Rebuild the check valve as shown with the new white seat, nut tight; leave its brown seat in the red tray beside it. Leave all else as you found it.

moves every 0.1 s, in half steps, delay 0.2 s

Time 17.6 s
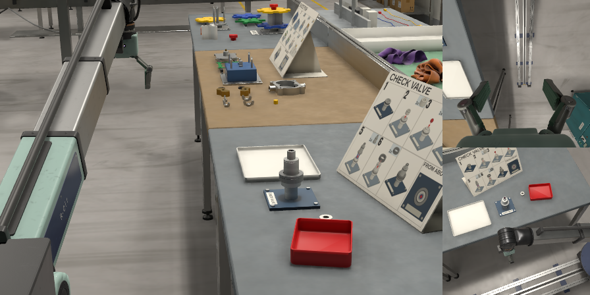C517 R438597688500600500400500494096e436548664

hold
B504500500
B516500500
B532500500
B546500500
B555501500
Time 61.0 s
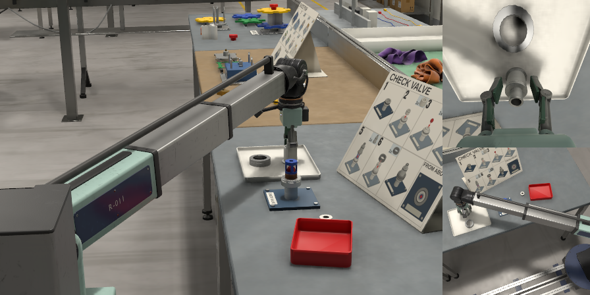C517 R543654735500600500493500600054e530600714

R496396462
R494406425
R493432391
R490454373
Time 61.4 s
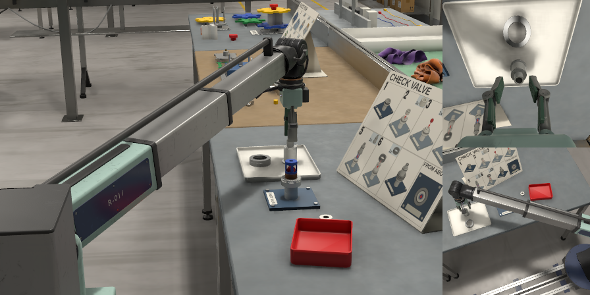C517 R542640732500600500493500600045e530588712

R490472365
R489478362
R489482359
R489484359
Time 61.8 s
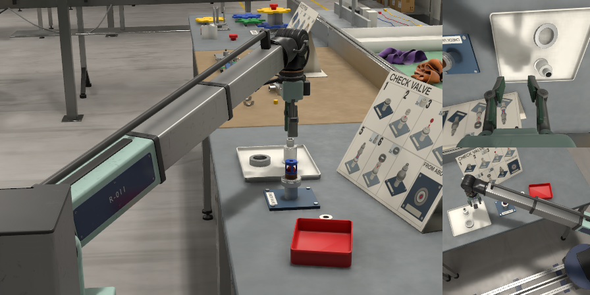C517 R541632712500600500493500600045e528580694

R488484360
R488486360
R489500362
R490520370
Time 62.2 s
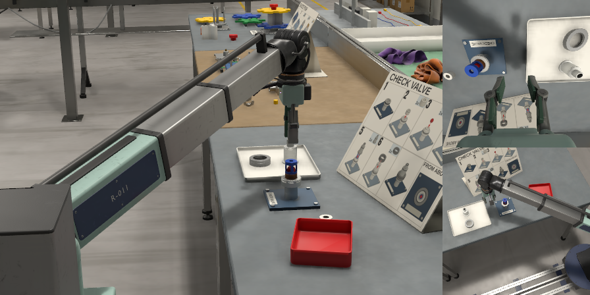C517 R539629689500600500493500600045e525577671

R493548403
R495568442
R499566475
R500550492
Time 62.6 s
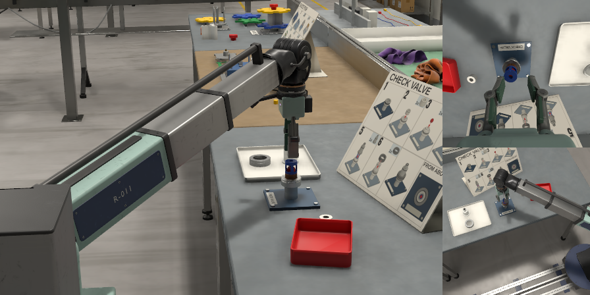C517 R537633669500600500493500600045e523580651

R500526497
hold
hold
hold
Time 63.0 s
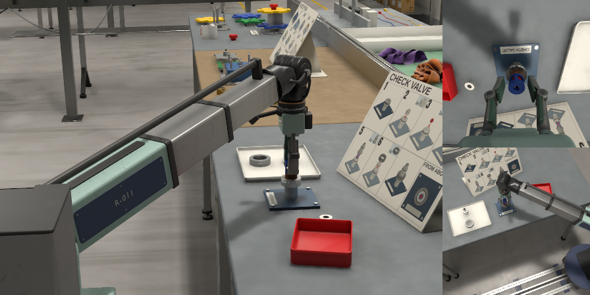C517 R537640667500600500493500600045e522588648

R499500501500500500460
R499500501501500501460
R500500500501500501460
R500500500500500500460
R500500500500500500472
R500500500
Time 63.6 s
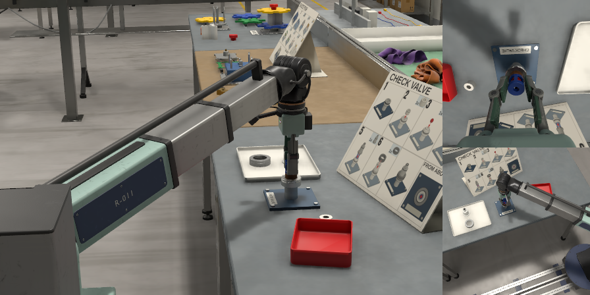C517 R537641667500600500493500600028e522588648

R500498500
R500486500
R500470500
R500444503
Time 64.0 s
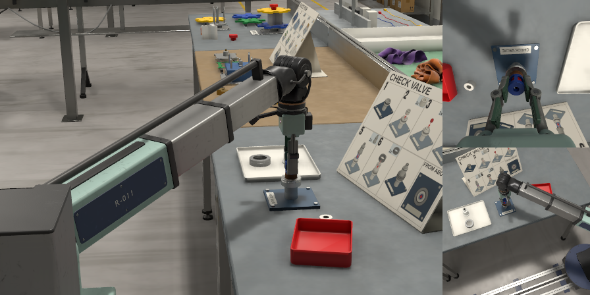C517 R537641667500600500493500600028e522588648

R502426510
R505438537
R509466567
R514508596
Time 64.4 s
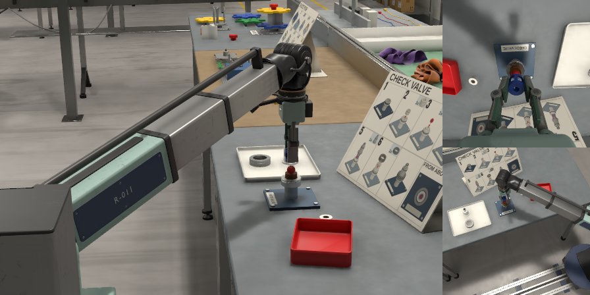C517 R537631668500600500493500600028e522582648

R517536610
R516554614
R515564615
R516566614
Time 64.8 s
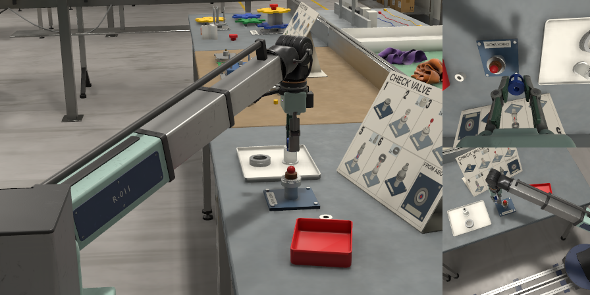C517 R540632683500600500493500600028e525579661

R516568611
R514572607
R514576598
R510572573
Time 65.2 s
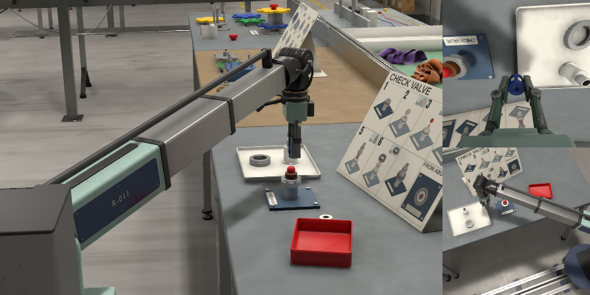C517 R542643702500600500493500600028e528588679

R507564546
R503546521
R500532508
R500518503
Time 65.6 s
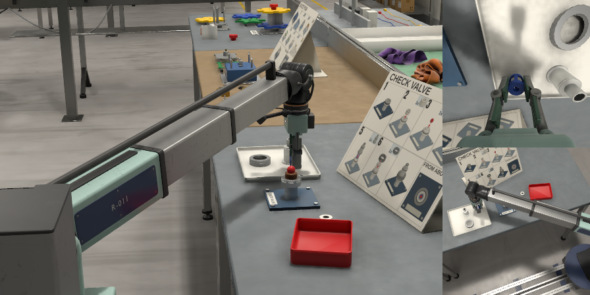C517 R544655713500600500493500600028e531599692

R500508500
hold
hold
R500502500500500500517
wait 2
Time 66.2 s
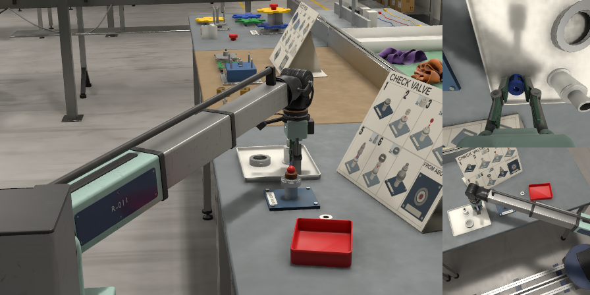C517 R544658714500600500493500600028e531603693

hold
hold
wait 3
R500484500
R500462500
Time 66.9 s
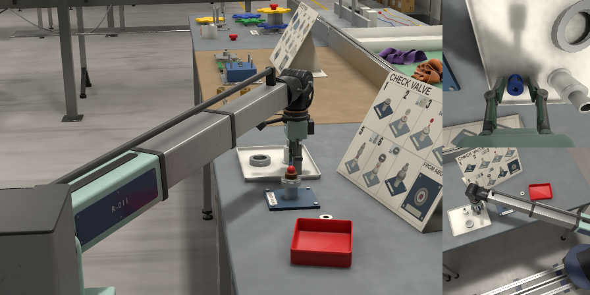C517 R544658714500600500493500600045e531603693

R500426497
R499400489500500500491
R495396458
R490404424
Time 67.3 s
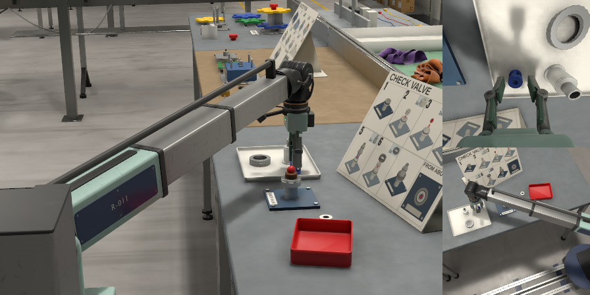C517 R544651714500600500493500600045e531598693

R484428392
R480448375
R480464367
R481470362
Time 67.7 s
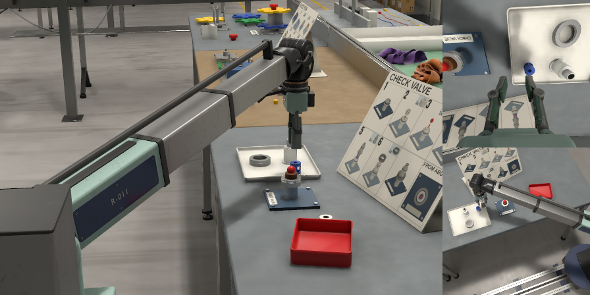C517 R542636701500600501493499600036e529584683

R481482362
R481498368
R486528396
R489554431
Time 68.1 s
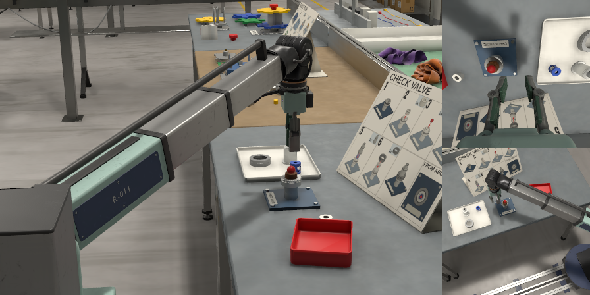C517 R539631679500600501493499600036e525580662

R497560465
R499548486
R498528496
hold
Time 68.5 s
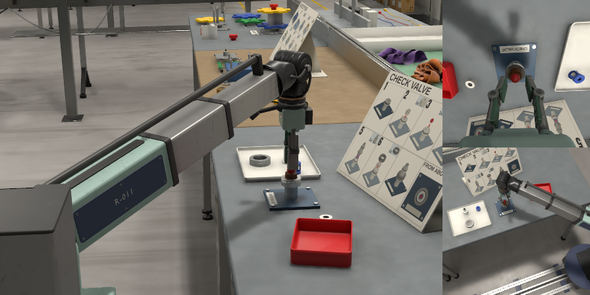C517 R537639668500600501493499600036e522585648

R500504500
hold
hold
R500500500500498500478
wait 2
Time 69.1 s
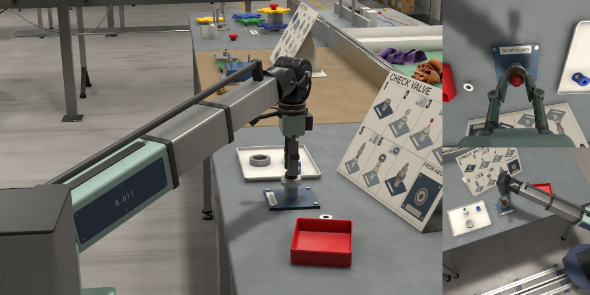C517 R537641667500600500493500600036e522589648

hold
hold
hold
R500490500500502500494
R500476500
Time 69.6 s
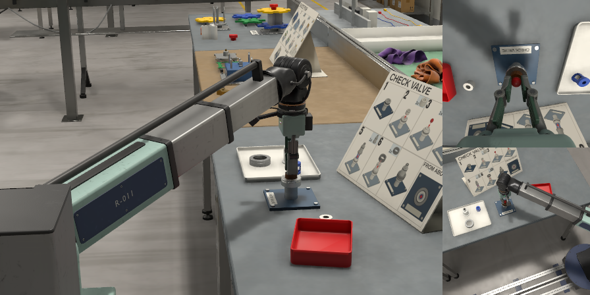C517 R537641667500600500492500600019e522589648

R498456509
R494440522
R484450548
R476480578
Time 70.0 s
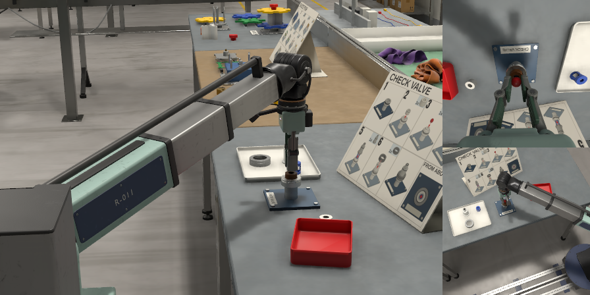C517 R537638667500600500493500600019e522586648

R467518602
R463544617
R461556621
R460560623
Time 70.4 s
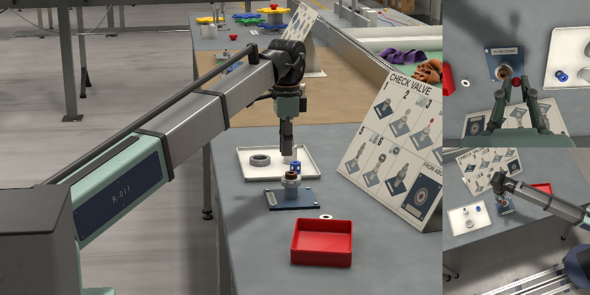C517 R534633678500600500493500600019e520581658

R461564621
R463570617500498500500
R467572600
R477570571
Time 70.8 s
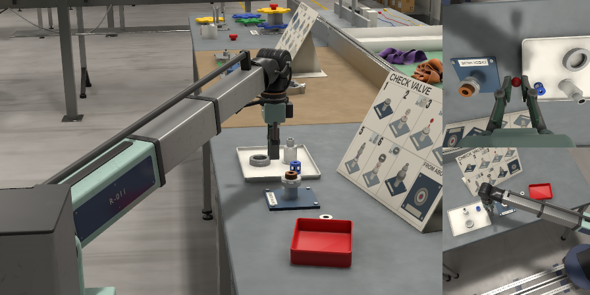C517 R528643698500600500493500600019e515589677

R485560543
R494544519
R497528506
hold
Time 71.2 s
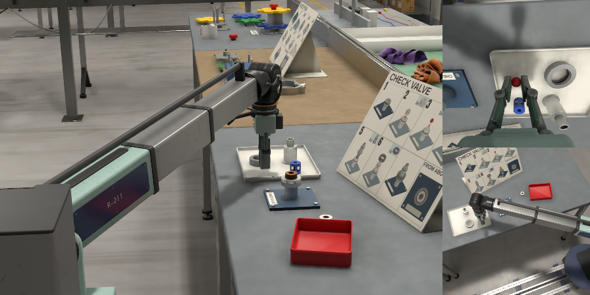C517 R523654712500600499492501600019e511599690

hold
R500500500
hold
hold
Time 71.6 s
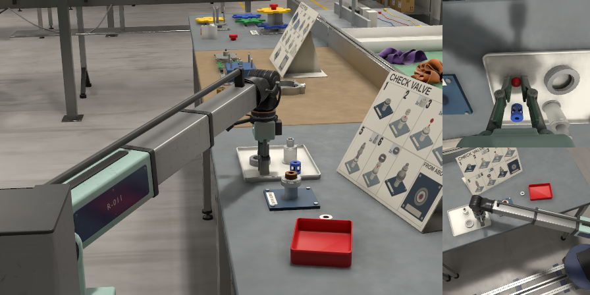C517 R523658712500600500492500600019e511603690

R500500500500500500518
hold
hold
hold
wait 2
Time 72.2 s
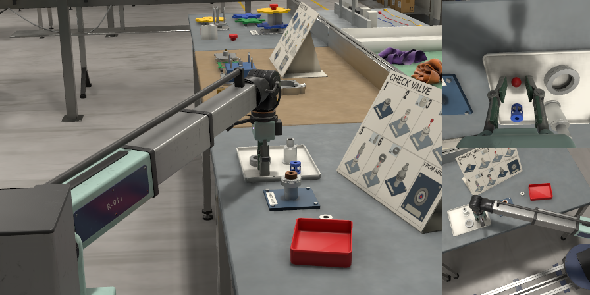C517 R523658712500600500492500600037e511603690

R500486500
R501470499
R506444484
R512428463500500500509
R522426434
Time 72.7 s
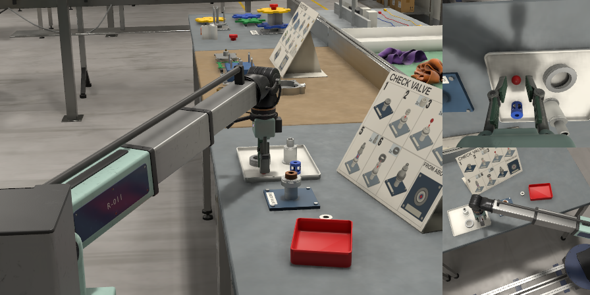C517 R523655712500600500492500600037e511601690

R529432411
R534446393
R535456386
R536464382
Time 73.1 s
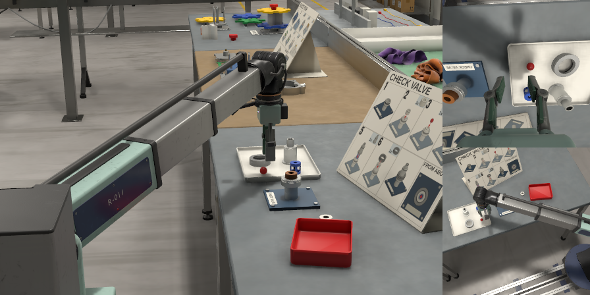C517 R526643702500600500492500600046e514591682

R539468382
R539478382
R536492385
R529520411
